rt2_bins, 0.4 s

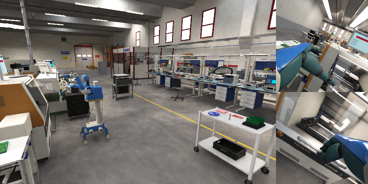R 564 -142 1024, 15 21 -97, 99 0 16, 0, tips 16 45 122, 22 53 126, 6 47 122. L 535 411 1474, 69 -63 -35, -70 -70 -14, 96, tips 15 12 123, 21 -106 124, 4 -106 125. Base. Camera 562 3159 1805, -46 -86 -23, -88 48 -1

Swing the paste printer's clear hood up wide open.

0 91 127 202 128 128 127 255 128 128 128 128 128 128 128 128 128 128 128 128 128 128 128 0 128 128 128 128 128 128 128 128 128 128 128 128
